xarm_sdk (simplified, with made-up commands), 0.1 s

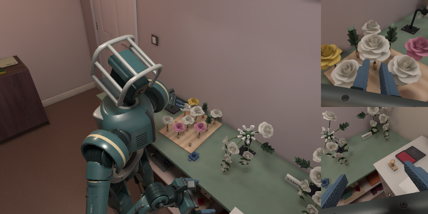R 438 -176 412, 63 59 -51, 68 -73 0, 110. L 114 598 183, 84 32 -43, 24 -94 -22, 20. Base. Camera 451 -627 1147, -31 73 -61, 92 40 2
right.set_servo_cartesian([438.5, -176.3, 412.5, 179.9, -59.1, 43.2])
right.set_gripper_position(850)
left.set_servo_cartesian([113.7, 597.6, 183.4, -152.7, -60.8, -9.9])
left.set_gripper_position(157)
base.move(0.0, 0.0, 0.0)

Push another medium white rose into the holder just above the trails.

right.set_servo_cartesian([438.6, -176.1, 412.4, 179.9, -59.1, 43.2])
left.set_servo_cartesian([66.7, 618.3, 151.0, -156.3, -64.4, -7.1])
base.move(-0.1, 0.0, 0.0)
